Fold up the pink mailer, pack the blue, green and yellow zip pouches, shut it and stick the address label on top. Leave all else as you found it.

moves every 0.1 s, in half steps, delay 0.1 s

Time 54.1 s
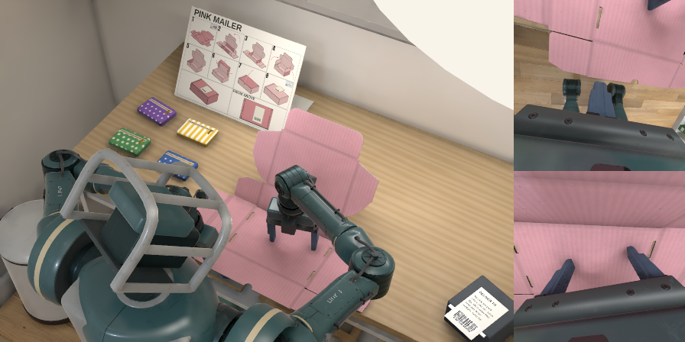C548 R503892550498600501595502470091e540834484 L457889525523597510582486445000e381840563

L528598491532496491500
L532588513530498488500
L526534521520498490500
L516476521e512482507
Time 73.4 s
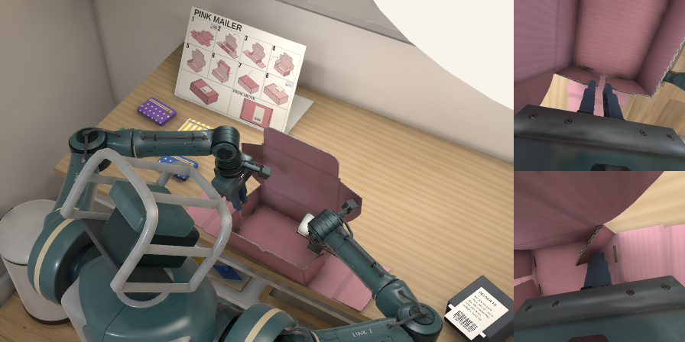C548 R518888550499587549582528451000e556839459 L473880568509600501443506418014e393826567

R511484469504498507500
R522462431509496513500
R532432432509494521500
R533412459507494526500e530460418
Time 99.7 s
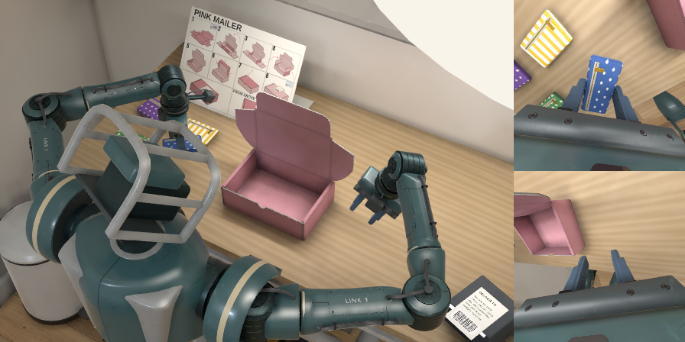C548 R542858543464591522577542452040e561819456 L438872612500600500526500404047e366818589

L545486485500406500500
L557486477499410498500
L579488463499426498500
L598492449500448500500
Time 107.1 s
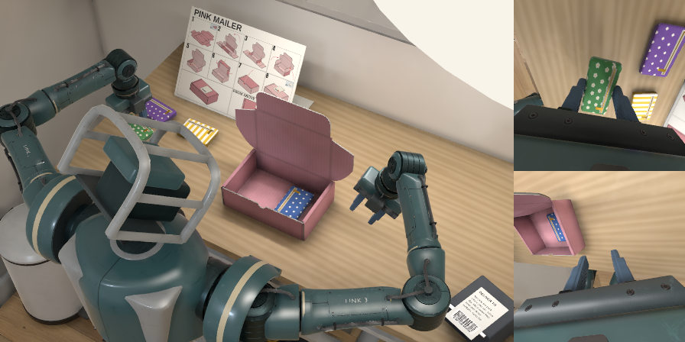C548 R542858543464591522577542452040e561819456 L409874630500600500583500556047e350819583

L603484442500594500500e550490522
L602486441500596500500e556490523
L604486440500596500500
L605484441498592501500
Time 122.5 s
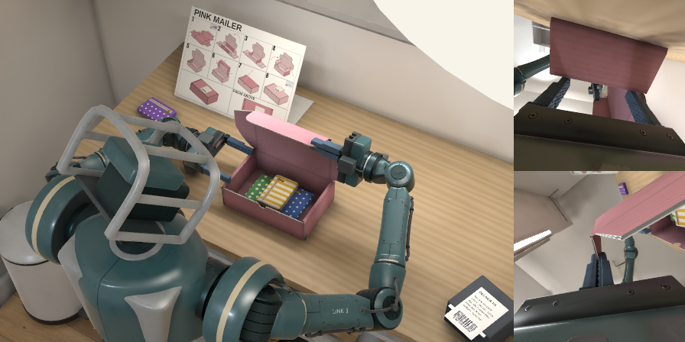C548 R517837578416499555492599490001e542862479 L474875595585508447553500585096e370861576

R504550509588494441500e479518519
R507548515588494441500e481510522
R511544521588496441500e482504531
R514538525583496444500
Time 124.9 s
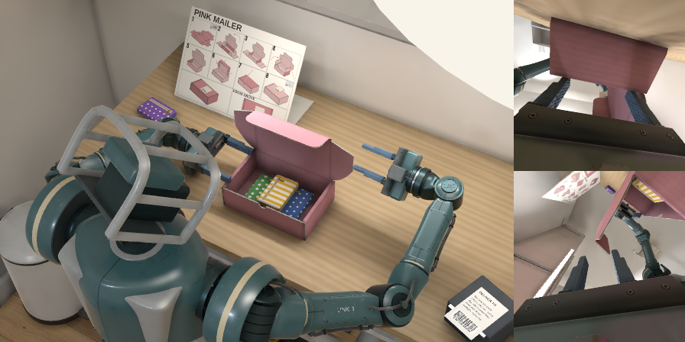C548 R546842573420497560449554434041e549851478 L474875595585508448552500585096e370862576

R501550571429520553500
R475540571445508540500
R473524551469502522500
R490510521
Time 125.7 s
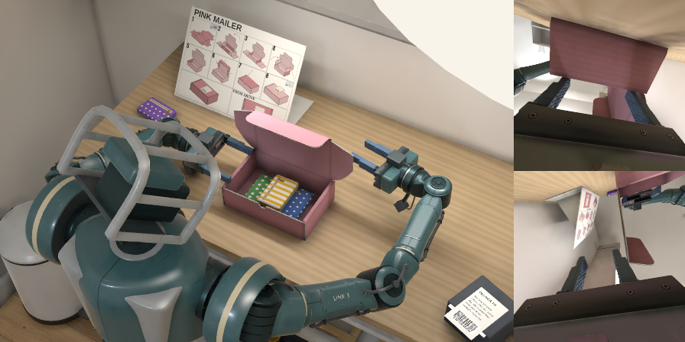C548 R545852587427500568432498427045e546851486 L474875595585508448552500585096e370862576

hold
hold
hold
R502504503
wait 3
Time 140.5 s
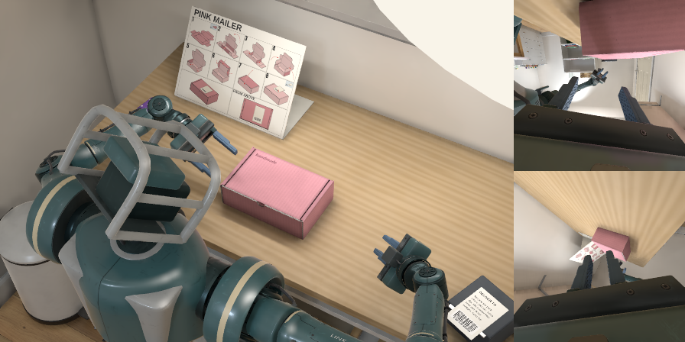C548 R553860520473546585441562448024e544806407 L464864587570528435571472565071e367856578

R526508448501524476500e454482451 L502496506544524505500
R538514418502536463500e427486428 L504494509566538507482
R547514400504544455500e407504415 L506488513582546509500
R550518394504546455500e397526414 L508492516588548510490
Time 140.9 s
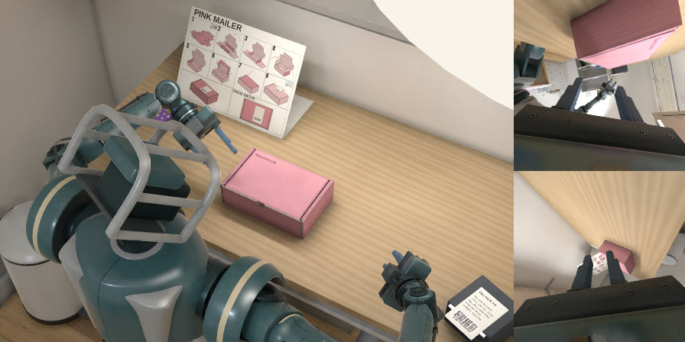C548 R559862507501547588446575461024e531804393 L465863589555554437583455534052e374848585

R550516394504546455500e391546423 L509492521588548510500
R547514393503546453500e387558435 L510488522586548508491
R550516394503544453500e387574447 L509488525586548508500
R552514400506544453500e385598463 L510484527585546509500
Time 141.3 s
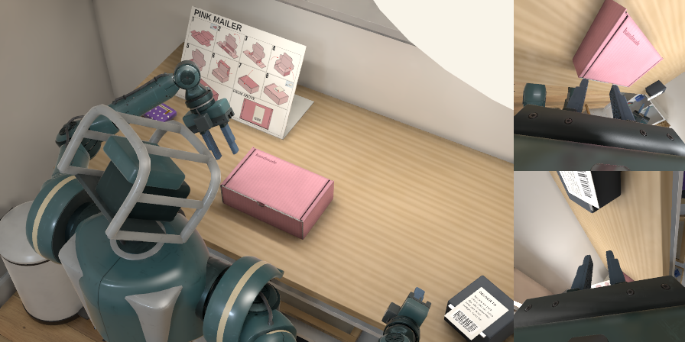C548 R570865485545537581464591478024e507816379 L466861593533588467587458475034e382837589

R555528434508534461500e422624491 L509488521559530507500
R555542481509520470500e459644514 L505494508525512503500
R551544512509510477500e486636533 L502502503503502501500
R529528512506504487500e493582526
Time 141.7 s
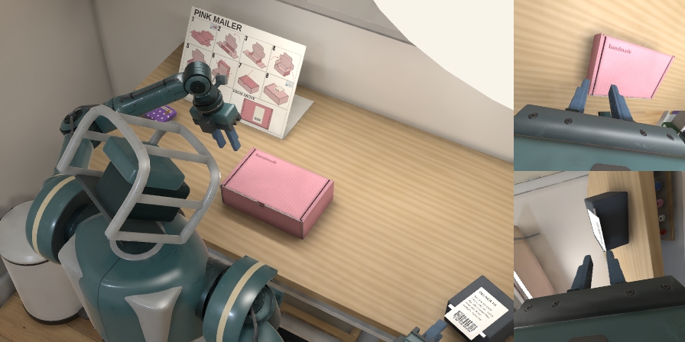C548 R581871474568518571485598490024e496844381 L468859597526596494581475448034e384833590

Re499526510 L499500498
Re502498499
Re502496499
hold
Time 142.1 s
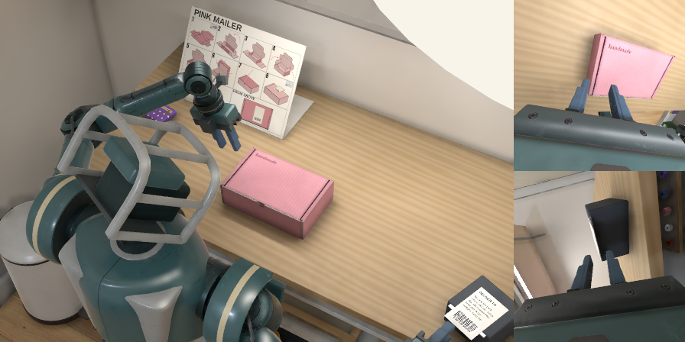C548 R583873475570514570489599492024e495847382 L468859596526596493581474448034e384833590

R504500502500500500497
R519506507
R530508514500502500496e557476503
R536506519e577460505
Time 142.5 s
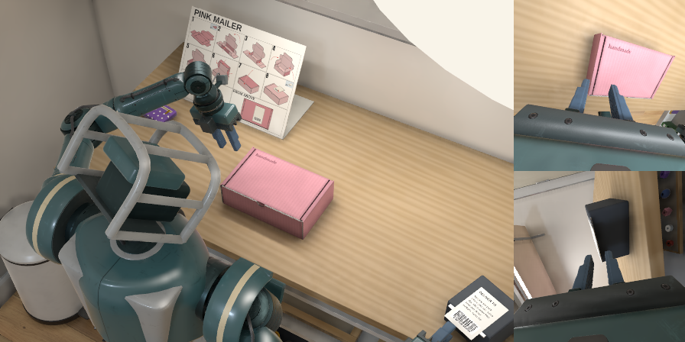C548 R586874476570513570489599492017e500846383 L468859596526596493581474448034e384833590

R530502521498500501482e572458508
R518500512e538480507
R505500504500500500500e514492503
R502502499e504500502
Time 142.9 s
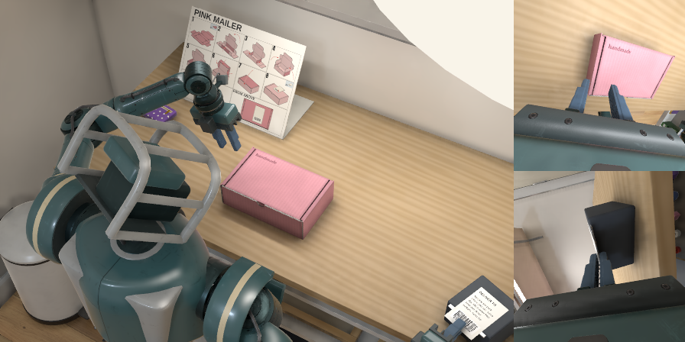C548 R591873479570513570489599492001e509841384 L468859596527596493581474448034e384833590

hold
hold
R504490495489500512500
R505474497483500521500e556374495
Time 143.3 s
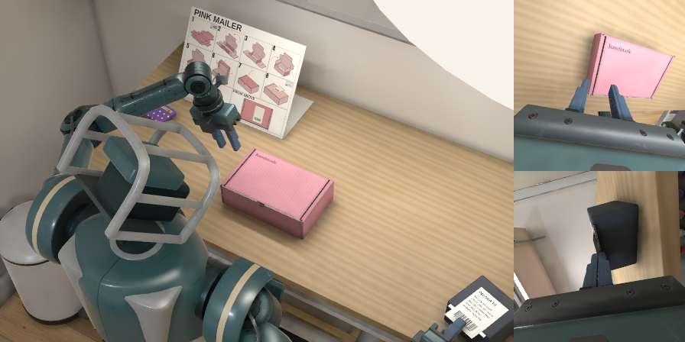C548 R591873479570513570489599493000e511837383 L468859596526596493581474448034e384833590

R500458504484500520500e549376502
R500452504490500511500e525412505 Le500498500
R499446503502500496500e496466498
R497444499512500485500e466522484
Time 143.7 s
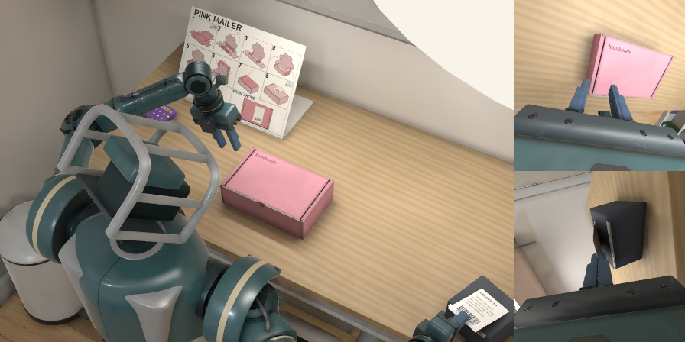C548 R591865479568527568478596483000e517818383 L468859596526596493581474448034e384833590

R498456497514500484500e464540485
Re481524493
hold
hold
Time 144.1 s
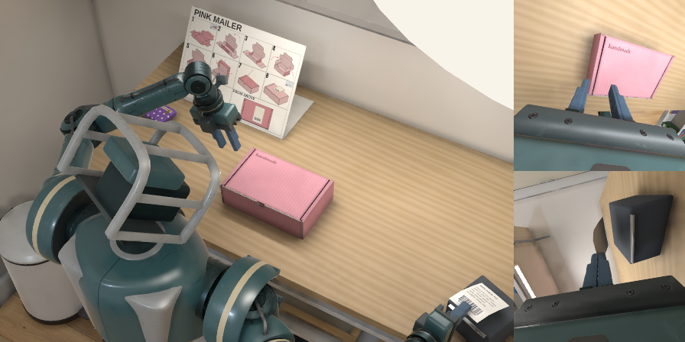C548 R591858479570517570486598490000e513823382 L468859597526596493581474448034e384833590

hold
hold
hold
R499500498
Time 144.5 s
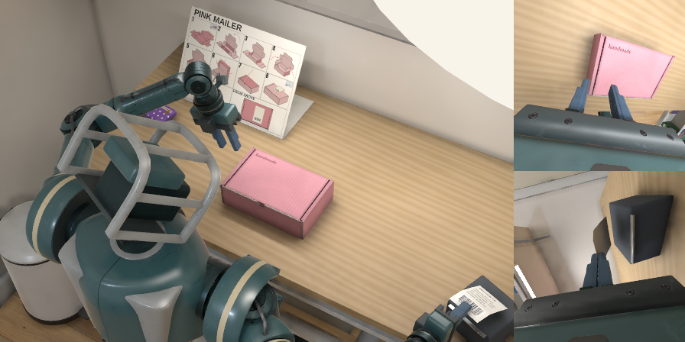C548 R591858479570517570486598490000e513823382 L468859596526596493581474448034e384833590

hold
hold
hold
R476500540500490500500
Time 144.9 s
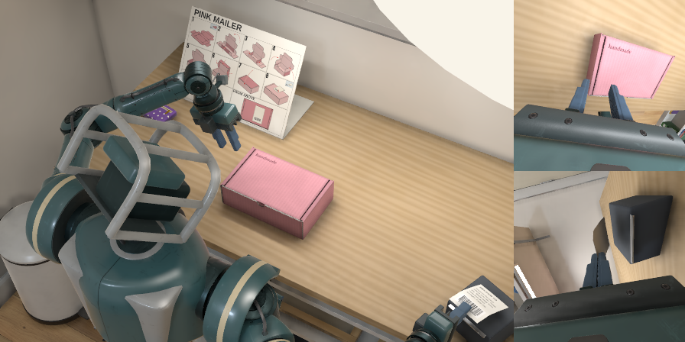C548 R591858479570517570486598490000e512823381 L468859596526596493581474448034e384833590

R450500580501482502500
R435500602503478501500e559496528
R436500599503476501500
R437500598503476501500 L500500500
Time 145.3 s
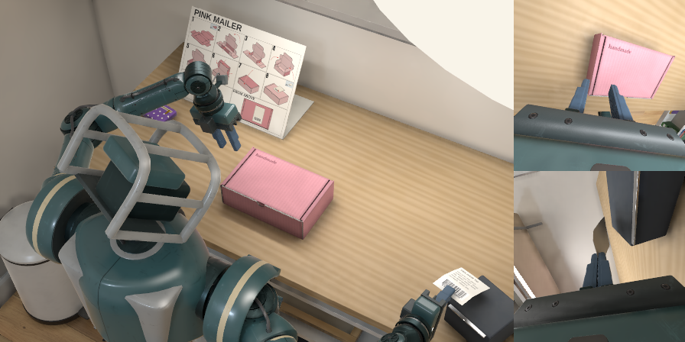C548 R581858494561517578487599489000e523822387 L468859597526596493581474448034e384832590

R436502599501476502500
R436500599503476501500
R436500599503476501500
R437500598504476502500
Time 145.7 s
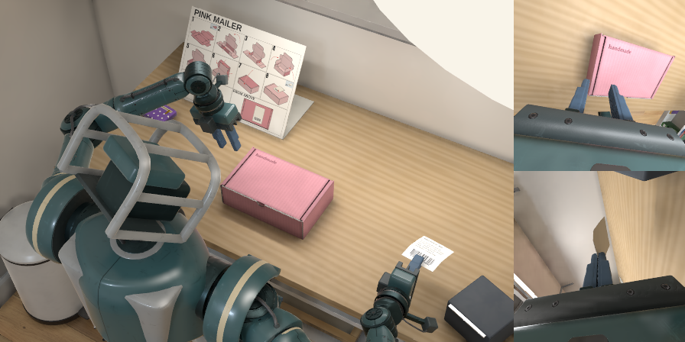C548 R568858515546515587488599489000e539821399 L468859597526596493581474448034e384832590

R436502596502478503500
R435502595501480502500
R430500591502482499500
R424500585502486499500
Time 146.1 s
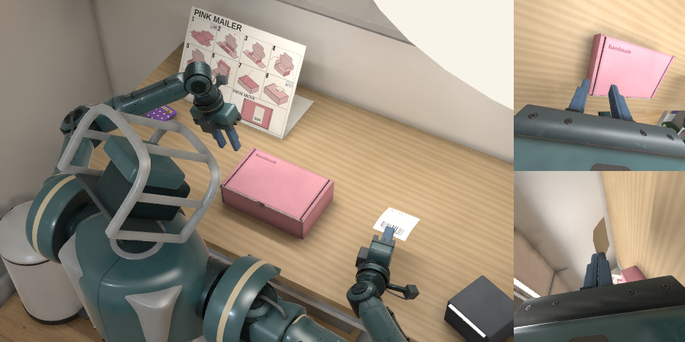C548 R554858535532515593489599488000e553820419 L468859597526596493581474448034e384832590

R420502578502490499500
R413502571500496500500
R408502564499502498500
R404502558501506497500
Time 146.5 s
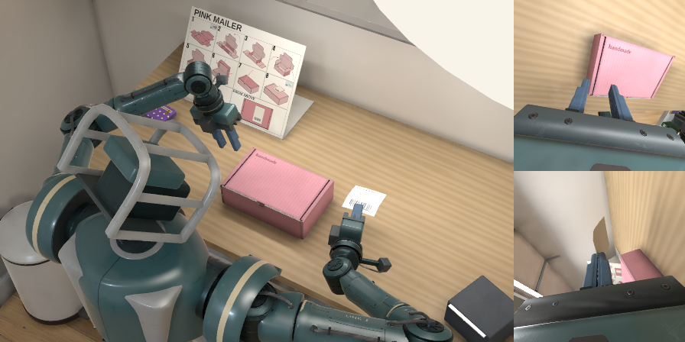C548 R537859551527514595490599488000e560822444 L468859597526596493581474448034e384832590

R404502555501508497500e496522655
R406504554501510497500e479524659
R406502554500510496500e465528652
R403504553499510498500e447540642
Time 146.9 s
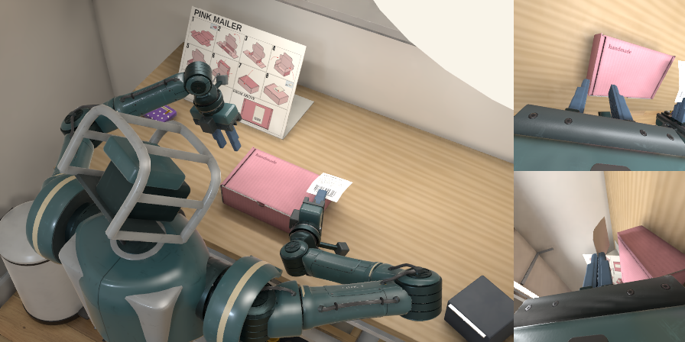C548 R517860562533514593491599489000e557828476 L468859597526596493581474448034e384833590

R403506553499508498500e436562618
R408514550501508497500e429588589
R420526542501508497500e428602558
R449532521e449586521
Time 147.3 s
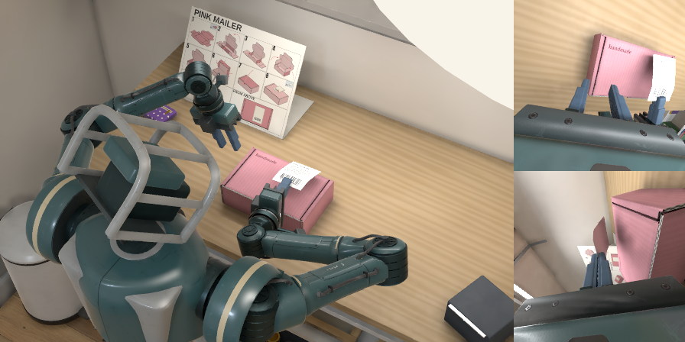C548 R498862573540514591492599488000e543844496 L468859597526596493581474448034e384833590

R477536501e474566489
R493536490e490552473
R495534489e491546472
R496520493e494528483
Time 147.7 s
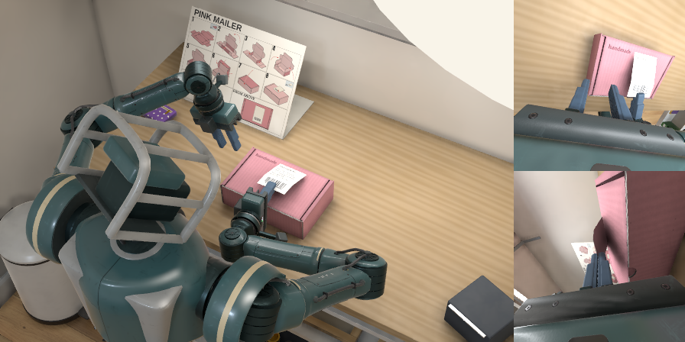C548 R493870574541514590492599488000e538856493 L468859596526596493581474448034e384833590

hold
R500500500
hold
L506502498501500502500
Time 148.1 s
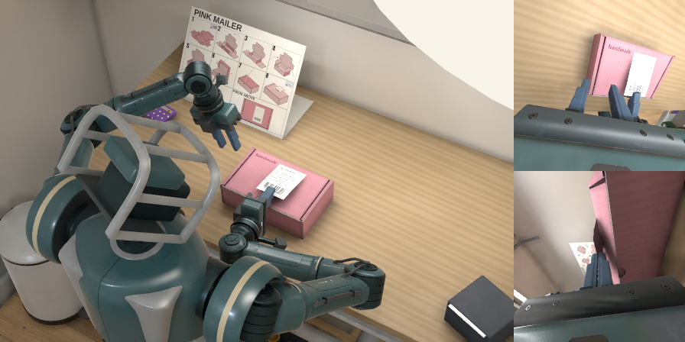C548 R493871573541514590492599488000e538857492 L468859597526596493581474448034e384833590

L541510493504500507500
L579518487509500513500
L600522481509500518500
L600522481510500520500
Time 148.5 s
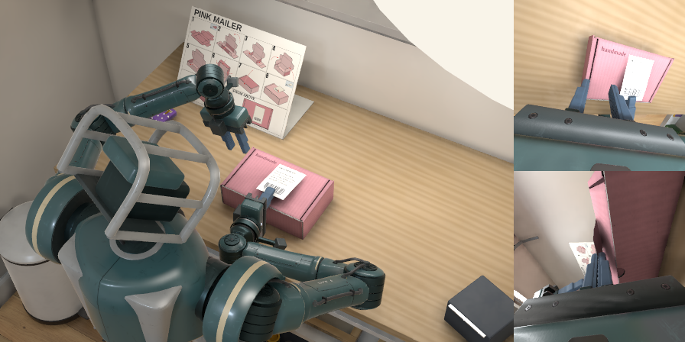C548 R493871573541514590492599488000e538857492 L481862594518598498583483447034e400831589

L599520483510500520500
L597524485511500517500
L579546487509500513500
L556564490507500510500
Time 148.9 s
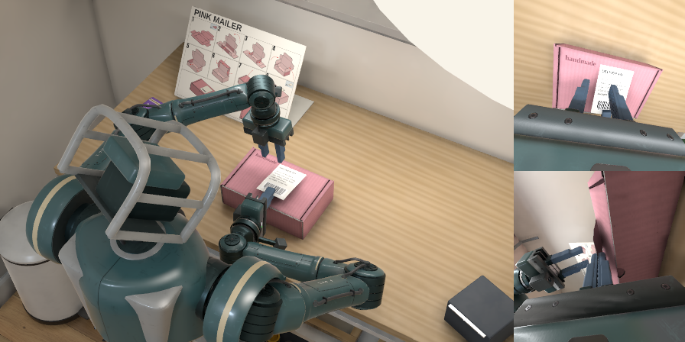C548 R493871573541514590492599488000e538857492 L498866591507600504584496446034e423828581

L528564496
R500500500500500500510 L509546499
R500496500 L500524500
R498492497e496514491
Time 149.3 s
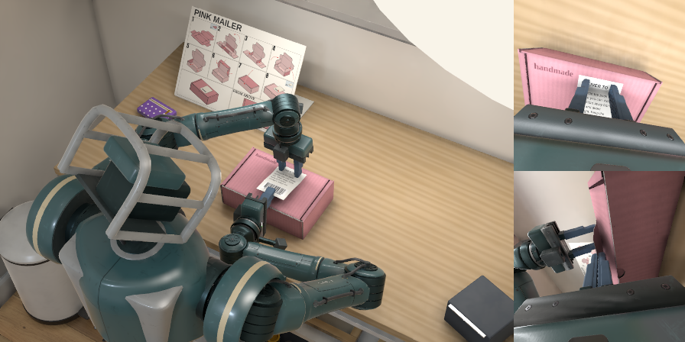C548 R493871573541514590492599488009e538857492 L504877590504600506584500446034e428831578

R486492478e489536479
R473500458497500502500e479554468 Le497496502
R467510450493500504500e474556464
R472522456488500508500e474550467
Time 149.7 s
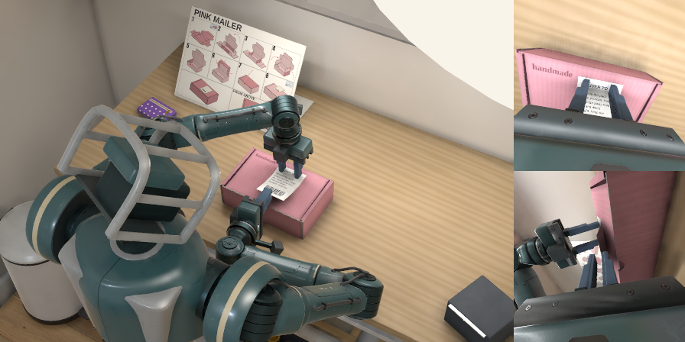C548 R488871566541517590491599486010e535866486 L504877590504600506584500446034e427830578

R488536482487500509500
R504542507487500509500
R509530513490500507500
R504512507
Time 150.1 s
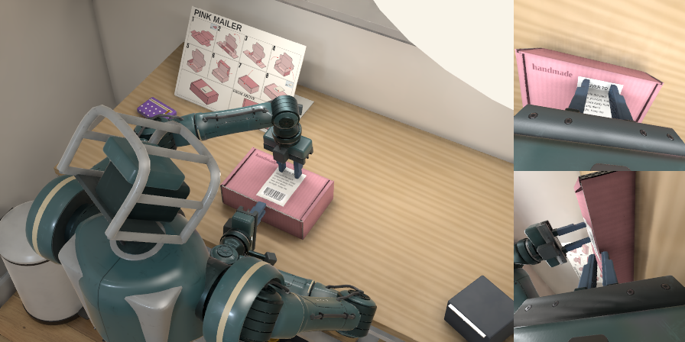C548 R487878565539527588485596477010e533870483 L504877590504600506584500446034e427830578

R501502502
hold
L496508498
L486508483
L475510466
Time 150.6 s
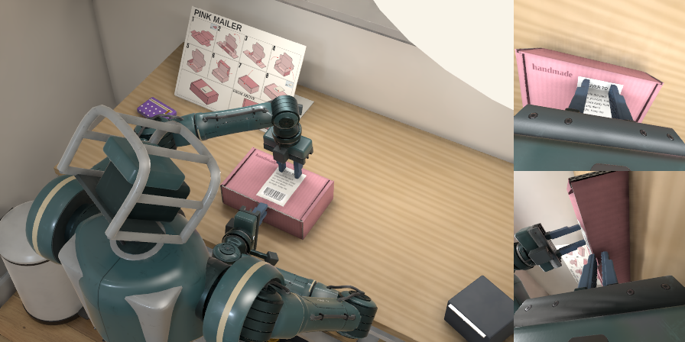C548 R487878565539527588485596477010e533870483 L504877590504600506584500446034e426831579

L470510453
L469510449
L469512449
L468512451
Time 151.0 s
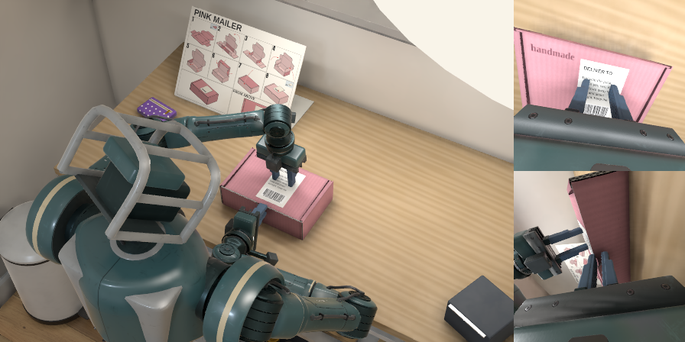C548 R487878565539527588485596477009e533870483 L498877582505600507584500446034e421834581

L468512451
L470512453
L477512465
hold
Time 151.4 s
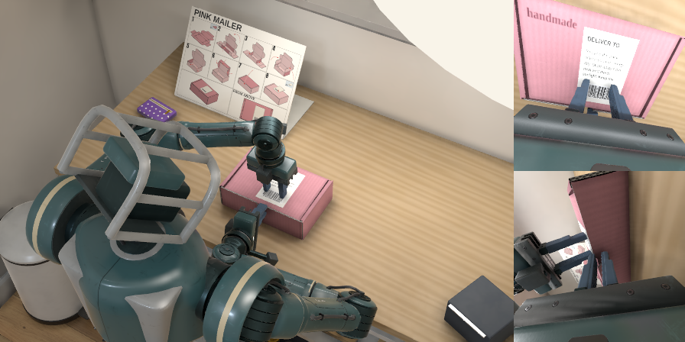C548 R487878564539527588485596477010e533870483 L493878573505600507584500446034e417837582

hold
hold
R497498492500500500504 L497490495
R495494484500500500519 L493464497498500501503
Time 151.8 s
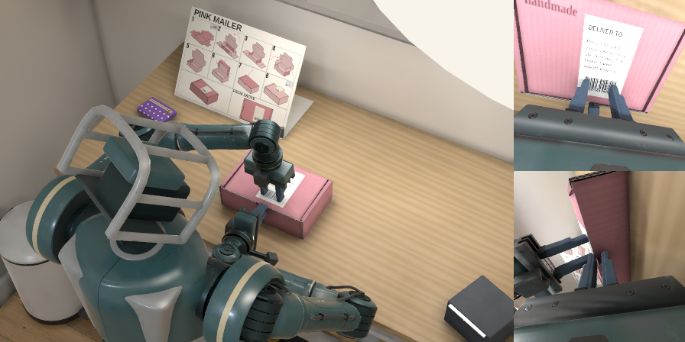C548 R487878565539527588485596477011e533870483 L492878572504600506584500446034e417836582

R492484481 L483430511498500497500e483450518
R496476483500500500522e496506493 L464416526498500494505e455436529
R497474488e492510491 L437428543497500488500e420456535
R498478489e492512491 L416450554496500486506
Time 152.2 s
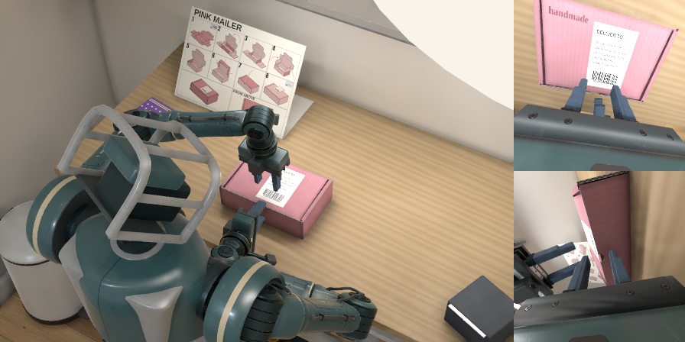C548 R486875561539527588485596477042e532872481 L487864575507600506584497446042e409827588

R498484494e495506496 L405462564493500485500
L407464563493500485506
L407464563495500484500
L406464561495500484506
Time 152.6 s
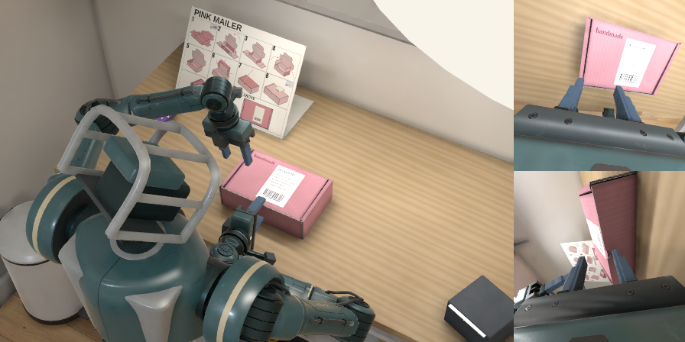C548 R486872560539527588485596477044e532872481 L468856588518598501583485446054e384827591

L407462563495500484500
L414466558496502486500
L444478539497500492500
L478492514
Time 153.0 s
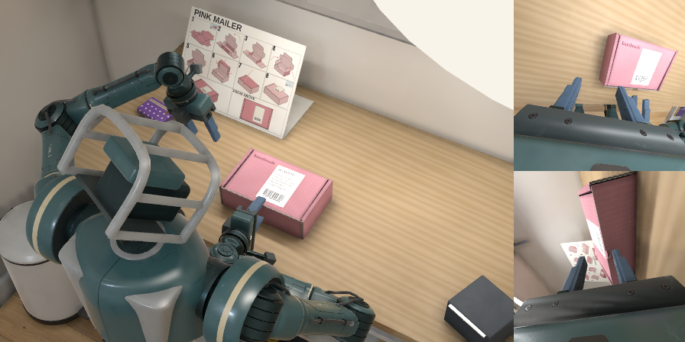C548 R486872560539527588485596477044e532872481 L450848600529596498581475446060e366826588

L500500500500500500500
hold
hold
hold
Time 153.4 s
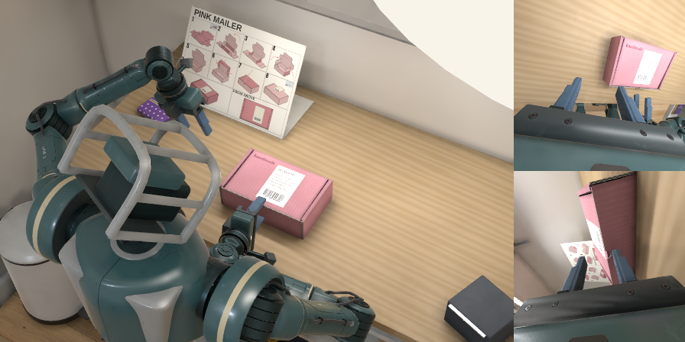C548 R486872560539527588485596477044e532872481 L449848601529596498581474447060e366826588

hold
B496500500
B484500500
B467500500
B453500500
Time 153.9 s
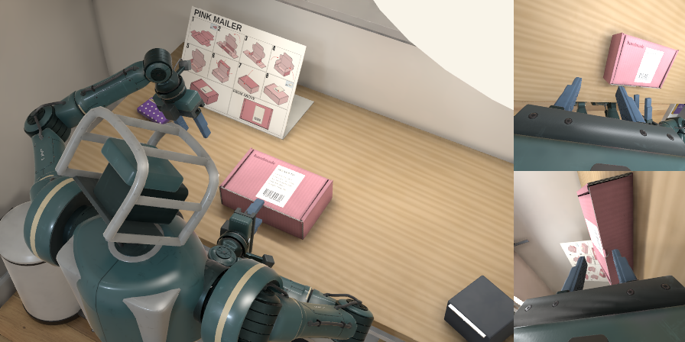C548 R483872555539528588485596476044e528872476 L446849596529596498581474447060e362826583

B446500500
B447500500
B455500500
B469500500
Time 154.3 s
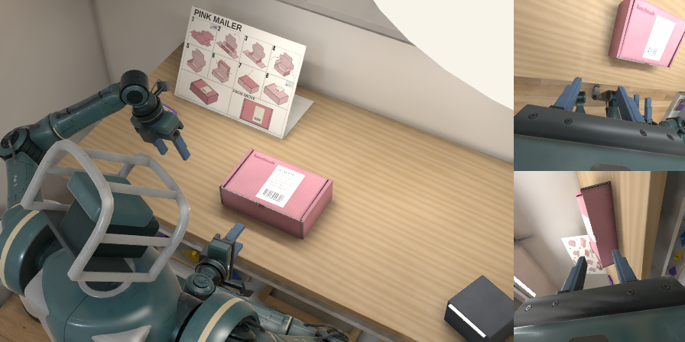C548 R471872536539527588485596477044e517872457 L434848577529596498581474447060e351826565

B486500500
hold
hold
hold
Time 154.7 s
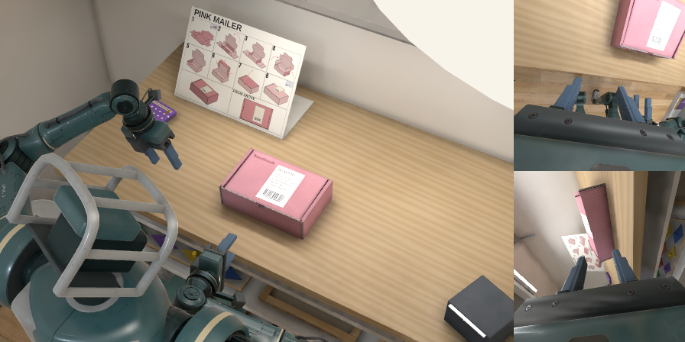C548 R470872534539527588485596477044e515872454 L432848575529596498581474447060e349826562

hold
hold
hold
hold
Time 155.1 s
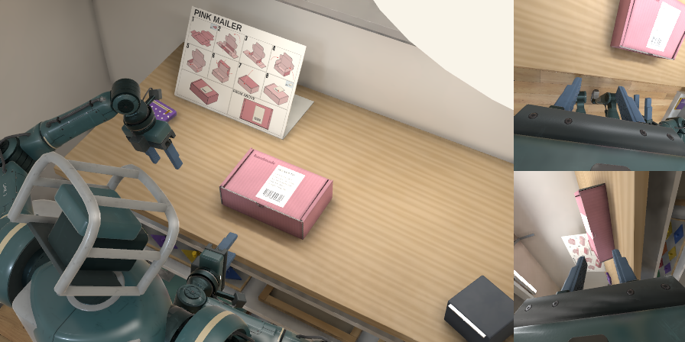C548 R470872534539527588485596477044e515872455 L432848575529596498581474447060e349826562

hold
hold
hold
hold
